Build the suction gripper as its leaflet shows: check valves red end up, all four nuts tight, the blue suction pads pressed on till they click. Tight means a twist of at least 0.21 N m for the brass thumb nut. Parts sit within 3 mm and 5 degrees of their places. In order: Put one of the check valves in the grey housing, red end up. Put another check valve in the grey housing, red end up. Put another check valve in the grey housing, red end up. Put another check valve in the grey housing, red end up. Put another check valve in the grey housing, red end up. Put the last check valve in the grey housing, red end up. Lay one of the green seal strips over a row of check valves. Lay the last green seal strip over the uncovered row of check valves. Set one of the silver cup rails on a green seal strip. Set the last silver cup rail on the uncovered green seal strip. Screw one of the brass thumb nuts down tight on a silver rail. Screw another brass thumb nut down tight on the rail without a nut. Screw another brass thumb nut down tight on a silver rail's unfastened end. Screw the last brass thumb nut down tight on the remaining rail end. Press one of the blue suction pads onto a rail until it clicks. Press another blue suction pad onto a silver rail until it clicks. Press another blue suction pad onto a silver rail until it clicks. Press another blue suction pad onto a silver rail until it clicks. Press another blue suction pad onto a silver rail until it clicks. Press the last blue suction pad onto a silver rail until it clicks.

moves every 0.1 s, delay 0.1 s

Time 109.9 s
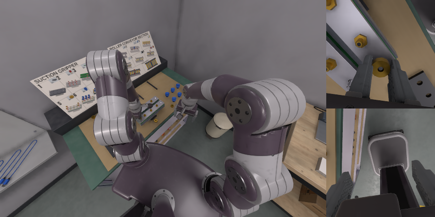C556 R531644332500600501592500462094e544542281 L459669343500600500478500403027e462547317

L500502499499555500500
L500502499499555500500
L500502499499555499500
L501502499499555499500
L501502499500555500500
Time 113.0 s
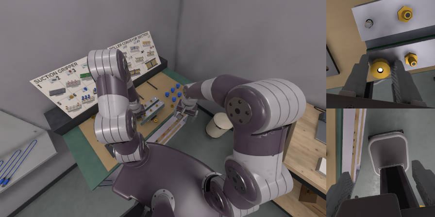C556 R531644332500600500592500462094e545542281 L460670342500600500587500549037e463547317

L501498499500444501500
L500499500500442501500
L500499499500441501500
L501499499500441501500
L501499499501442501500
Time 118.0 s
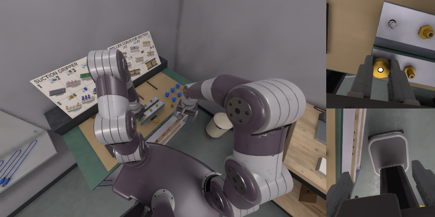C556 R531644332500600500592500462094e545542281 L460670343500600500580500560025e462547317

L500499499500532500500
L500499499500511500500
hold
hold
L500499499500500500511
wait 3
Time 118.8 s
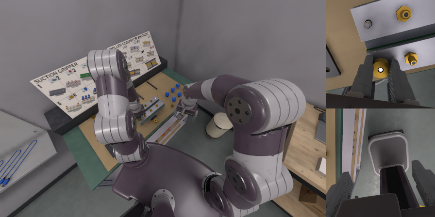C556 R531644332500600500592500462094e544542281 L459670343500600500594500534025e462547317

hold
hold
L501499498500496500500
L501499498500475500500
L501499499500453501500
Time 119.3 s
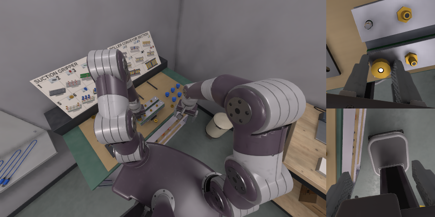C556 R531644332500600500592500462094e545542281 L460670342500600500591500542036e462547317

L501499499500444501500
L500499499501442501500
L500499499501442501500
L501499498500442500500
L501499498500442500500
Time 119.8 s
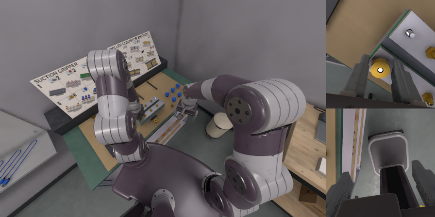C556 R531644332500600500592500462094e545542281 L460670343500600500507500600036e463547317

L500500499500442501500
L500500499500442501500
L501499499500442500500
L501499499500441500500
L501499498500442500500
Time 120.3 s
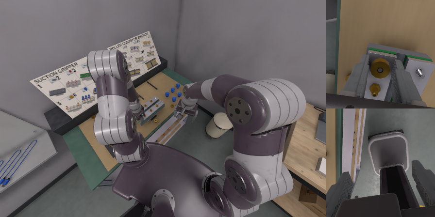C556 R531644332500600500592500462094e545542281 L460670343500600500414500551036e463548317

L501499498500442501500
L500499499500442501500
L500499499500442500500
L501499499501442500500
L501499499501442501500
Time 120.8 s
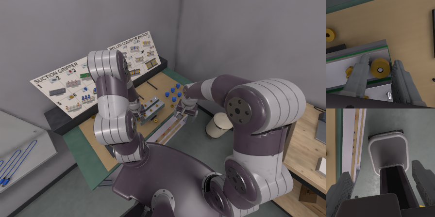C556 R531644332500600500592500462094e545542281 L459670342500600499417500445036e463548317

L501499499500442501500
L500499499500442500500
L500499499500443500500
L500499499500452501500
L501499499501464501464
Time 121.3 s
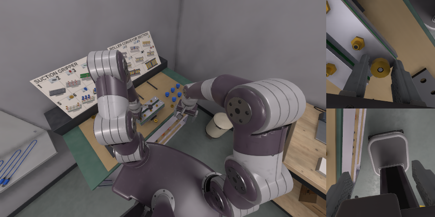C556 R531644332500600500592500462094e545542281 L459670342500600499510499400036e463548317

L501499499501480500500
L501499499500493500500
hold
L500499499500504500500
L500499499500524500500
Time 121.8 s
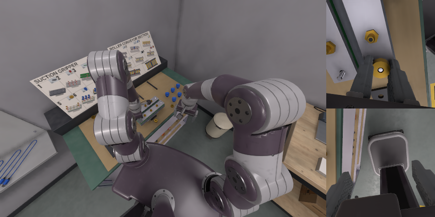C556 R531644332500600500592500462094e545542281 L460670342500600500534500406025e463548317

L500499499500546500500
L501499499500555499500
L501499499500556499500
L500499499500556499500
L500499499500556499500
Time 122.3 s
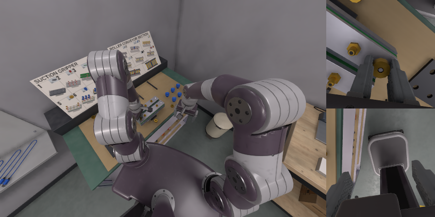C556 R531644332500600500592500462094e545542281 L460670343500600500449500414025e463548317

L500499499500556500500
L500499499500556500500
L500499499500555499500
L500499499500556499500
L500499499500556499500
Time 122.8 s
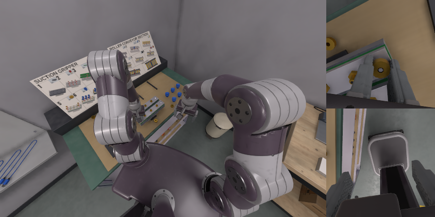C556 R531644332500600500592500462094e544542281 L459670343500600500400500503025e462548317

L500499498500556500500
L500499498500556500500
L500499499499556499500
L500499499499556499500
L500499499500556500500
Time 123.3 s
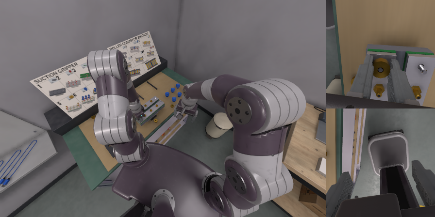C556 R531644332500600500592500462094e544542281 L460670343500600500455500589025e462548317

L500499499500556500500
L500499499500556499500
L500499499500556499500
L500499499500556500500
L500499499500556500500
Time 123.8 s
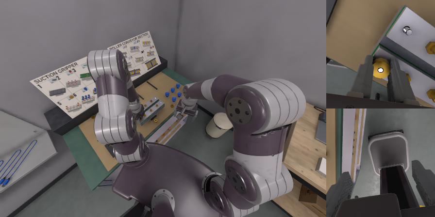C556 R531644332500600500592500462094e544542281 L460670342500600500557500582025e462548318

L500499499500552500500
L500499499500533500500
hold
hold
hold
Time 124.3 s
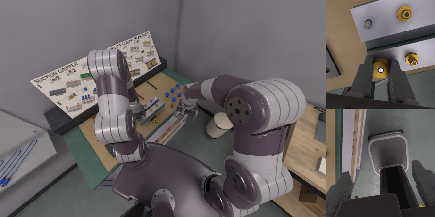C556 R531644332500600500592500462094e544542281 L460670342499600500594501535025e463548318

L500499499500500500511
hold
hold
hold
L501499498500487500500
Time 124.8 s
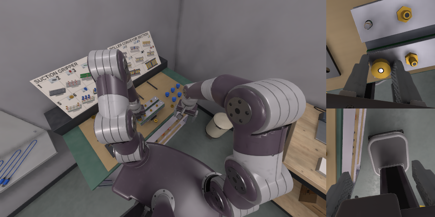C556 R531644332500600500592500462094e545542281 L459670342499600500594501535036e463548318

L501499498500463500500
L501499499500447500500
L500499499500442500500
L500499499500442501500
L501499499500442501500
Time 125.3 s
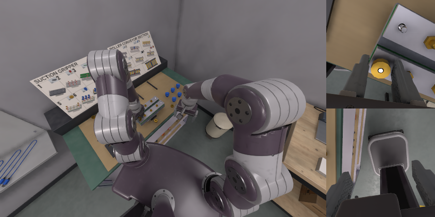C556 R531644332500600500592500462094e545542281 L459670342500600500529500596036e462548318

L501499499500442501500
L501499498500442501500
L501499498500442501500
L500499499500442500500
L500499499500442500500
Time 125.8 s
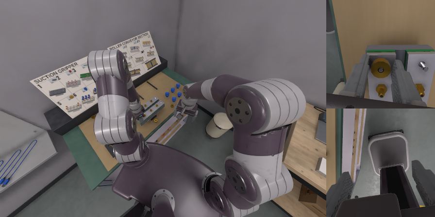C556 R531644332500600500592500462094e545542281 L460670342500600500427500568036e462548317

L500499499500442501500
L501499499500442501500
L501499499501442501500
L501499499501442501500
L501499498500442500500
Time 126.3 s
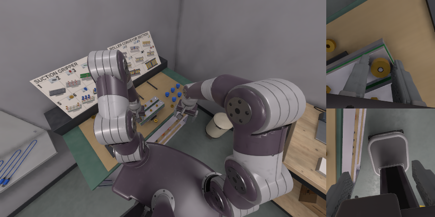C556 R531644332500600500592500462094e545542281 L460670343499600500406499465036e463548317

L500499498500442500500
L500499499501441500500
L501499499501442501500
L501499499500442501500
L501499499500442500500
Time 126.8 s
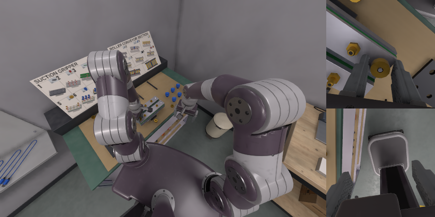C556 R531644332500600500592500462094e545542281 L460670342499600500490499400036e463548317

L500499499501442500500
L500499499501442501500
L501499499500442501500
L501499499500450500500
L500499499500466500500
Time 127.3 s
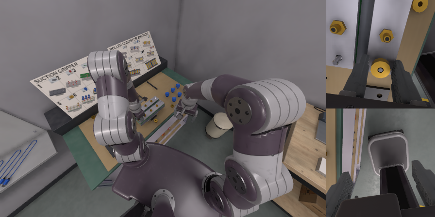C556 R531644332500600500592500462094e545542281 L460670342500600500582500443036e463548317

L500499499500481501464
hold
L501499499501499500500
hold
L501499499500512500500
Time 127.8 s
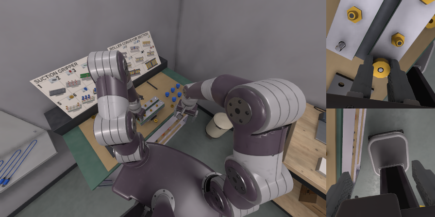C556 R531644332500600500592500462094e545542281 L460670342500600500591500458025e463548317

L501499499500533500500
L501499499500548499500
L501499499500552499500
L501499499500552499500
L501499499500552499500
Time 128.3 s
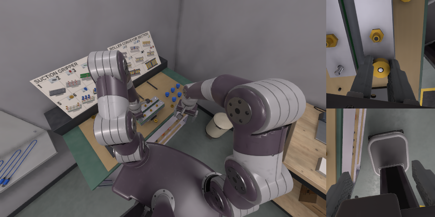C556 R531644332500600500592500462094e545542281 L460670342499600500530500405025e463548317

L501499499499552499500
L501499499499552499500
L501499499499552499500
L501499499499552499500
L501499498499552499500
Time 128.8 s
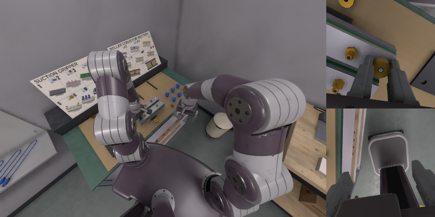C556 R531644332500600500592500462094e545542281 L460670343500600500436500423025e463548317

L501499498500552499500
L501499498500552500500
L501499498500552500500
L501499498499552499500
L501499498499552499500
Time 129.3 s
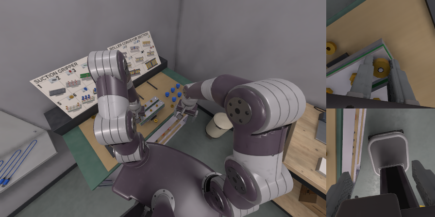C556 R531644332500600500592500462094e545542281 L460670342499600500401499512025e463548317

L500499498500552499500
L500499498500552499500
L500499498500540500500
L500499498499520500500
hold
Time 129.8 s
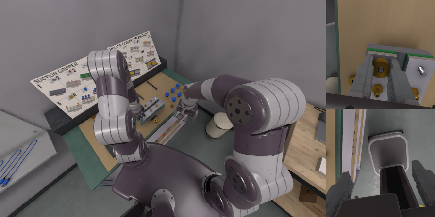C556 R531644332500600500592500462094e544542281 L460670342499600500435500576025e463548317

hold
L500499498500514500500
L500499498500528499500
L500499498500533499500
L500499499500532500500
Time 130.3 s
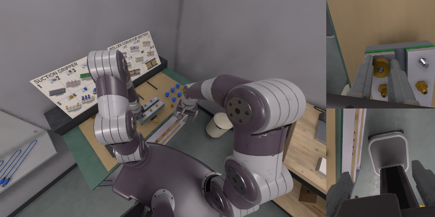C556 R531644332500600500592500462094e545542281 L460670342500600500462500593025e462548317

L500499499500521500500
hold
hold
hold
L501499499500502500511
hold
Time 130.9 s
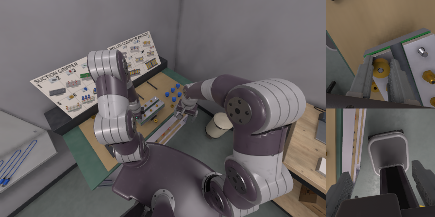C556 R531644332500600500592500462094e545542281 L459670342500600500478500598026e462548317

hold
hold
hold
hold
L500489498
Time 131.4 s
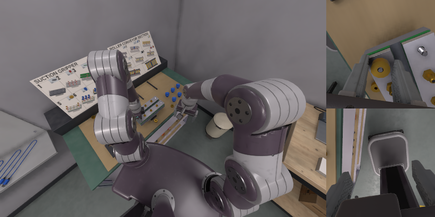C556 R531644332500600500592500462094e545542281 L460670343500600500480500598037e462548317

L497479499500498501500
L483477502500489501500
L467481504500478500507
L456489506500472500500
L451497507500469500500
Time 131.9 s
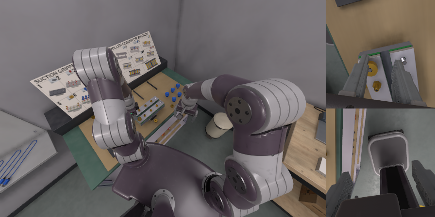C556 R531644332500600501592500462094e544542281 L447661345500600500454500589044e457543311

L450501507500467501500
L450503507500467502500
L450504507500468502500
L450506506500468501500
L450507506500468501500
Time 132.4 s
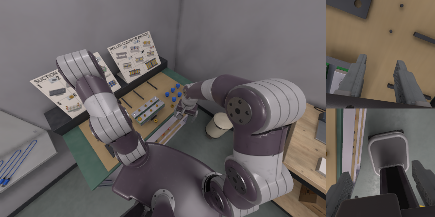C556 R531644332500600501592500462094e545542281 L420663349501600500411501546044e442549315

L450508507500468501500
L450509507500468502500
L450510507500468502500
L451511506500469501500
L451512506500469501500
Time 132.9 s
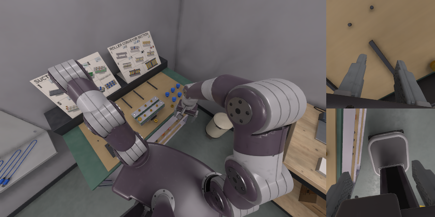C556 R531644332500600501592500462094e545542281 L393669353501600500401501488044e426560319

L452514507500469502500
L453516507500469502500
L454518506500470501500
L458519505501473501500
L470520503501481502500
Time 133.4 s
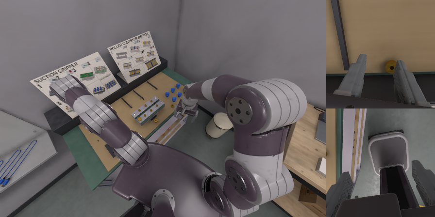C556 R531644332500600501592500462094e545542281 L368678357501600499422500437044e411579322

L482518502500488502500
L492510501500494501500
L498503500501498501500
hold
hold
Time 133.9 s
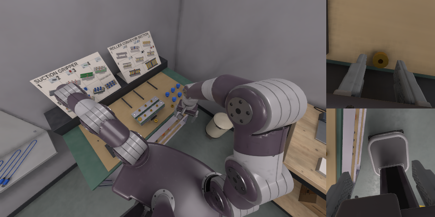C556 R531644332500600500592500462094e545542281 L363683358500600500430500429044e408586323

hold
L501507498
L501514498
L500516498
L500514499
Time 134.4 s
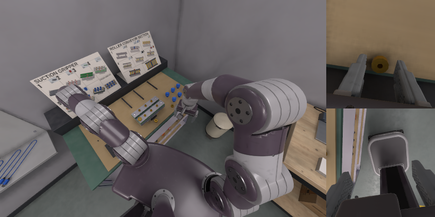C556 R531644332500600500592500462094e545542281 L363688358500600500430500429044e407589324

L501508499
hold
L501499499
L501499499500500500460
L501499499500500500460
L500499499500500500460
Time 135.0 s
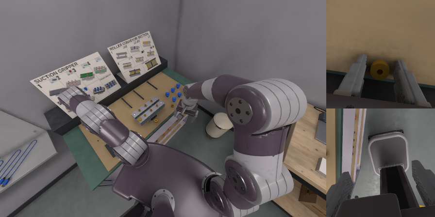C556 R531644332500600500592500462094e545542281 L363691358500600500430500429028e407591324

L500499499500500500490
L501499499500500500490
L501499499500500500490
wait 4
L501489499
L503478499500498500500
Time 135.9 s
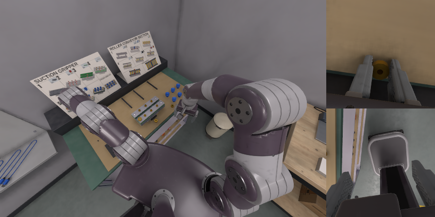C556 R531644332500600500592500462094e545542281 L363690357500600499430500429027e407590324

L514471499500489500500
L528469498500479500500
L539471498500471500500
L545475498500466500500
L548479498500463499500
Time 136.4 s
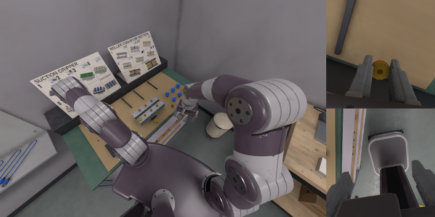C556 R531644332500600500592500462094e545542281 L376676357499600500459500409027e418571322

L549481497500462499500
L549483497499462499500
L550484498499462499500
L550485498500461499500
L551486497500461499500
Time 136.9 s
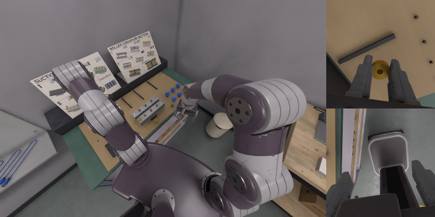C556 R531644332500600500592500462094e545542281 L402667356499600500529500404027e434556320

L551488497500461499500
L551489498500460500500
L551490497500460499500
L551492497500460499500
L550495498500461499500
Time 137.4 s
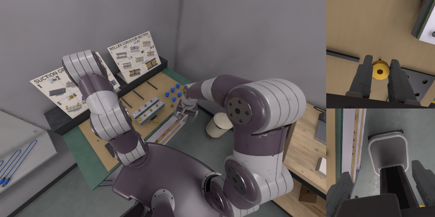C556 R531644332500600500592500462094e545542281 L429661355499600500586501450027e450548317

L547499498500463500500
L536505498500472500500
L524509498500482499500
L512507498501490499500
hold
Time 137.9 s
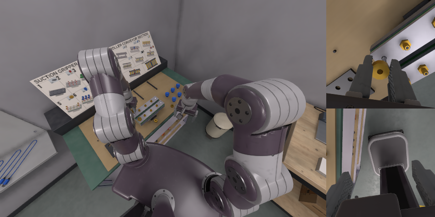C556 R531644332500600500592500462094e544542281 L448663355499600499600501499027e457547318

L501499499
hold
hold
L500502499
L500505498
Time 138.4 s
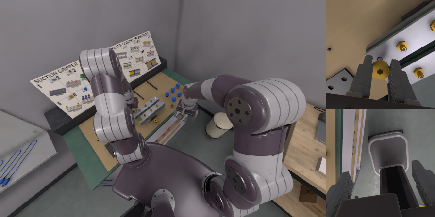C556 R531644332500600500592500462094e545542281 L448664355500600500600500501027e457548318

L501506498
L501506498
L500508499
L500509499500500500500
L501506498
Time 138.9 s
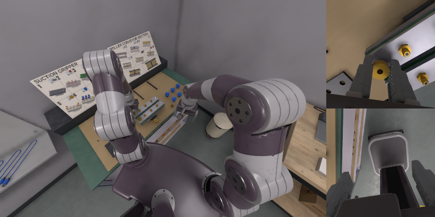C556 R531644332500600500592500462094e545542281 L448669355500600500600500501027e457551321

hold
hold
L501501499500523500500
L502501499500546499500
L502501498500554499500
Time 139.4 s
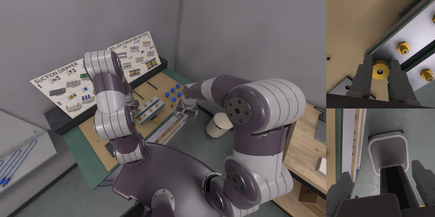C556 R531644332500600500592500462094e544542281 L449669355500600500595500467027e457551322

L502501498500555499500
L502501498500555499500
L502501497500555499500
L501501497500555499500
L501501497499555499500
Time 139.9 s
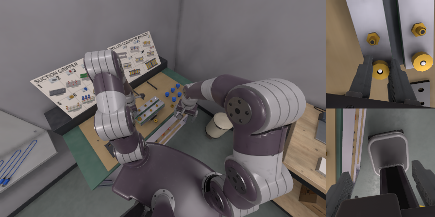C556 R531644332500600501592500462094e544542281 L450669354500600500520501402027e457550321

L500501497499555499500
L500501497500555500500
L499501497500555500500
L499501497499555500500
L499501498499555500500
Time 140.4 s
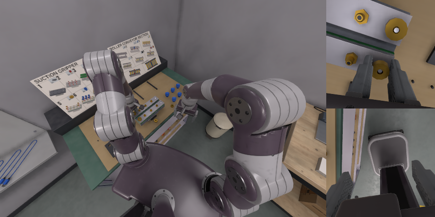C556 R531644332500600501592500462094e545542281 L449669353500600500426500433027e457550321

L498501498500555499500
L498501499500555500500
L498501499500555500500
L498500500500555500500
L498500500500555500500
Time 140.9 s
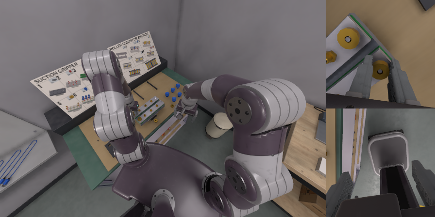C556 R531644332500600501592500462094e545542281 L448669352500600500405500530027e456550321

L499500500500555500500
L499500501500555500500
L499500501500554500500
L500500501500554500500
L500500501500555500500
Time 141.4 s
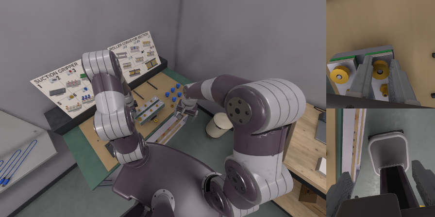C556 R531644332500600501592500462094e545542281 L447669353500600500477500597027e456550321

L501500501500555499500
L501500501500555499500
L501500501500555500500
L502500501500555500500
L502500501500551500500
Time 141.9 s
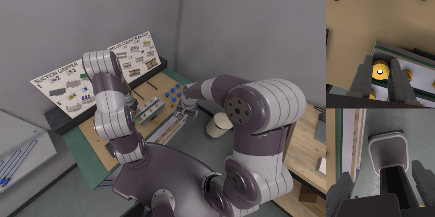C556 R531644332500600500592500462094e544542281 L448669354500600500573500569026e456551322

L502500500500532500500
hold
hold
hold
L500500499500500500510
hold
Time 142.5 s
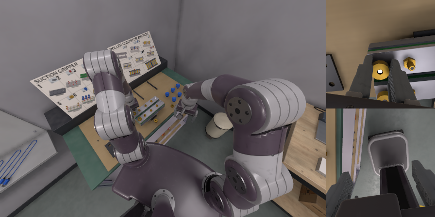C556 R531644332500600500592500462094e545542281 L448669355500600500589501546026e456551322

hold
hold
L501499498500487500500
L500498498500464500500
L500498497501447501500
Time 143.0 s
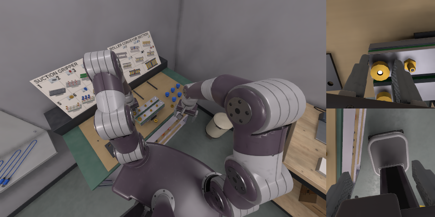C556 R531644332500600500592500462094e545542281 L448670354500600499581500559036e456551322

L500499497500442501500
L500499497500442500500
L501499497500442501500
L502499497500442501500
L502499497500442500500
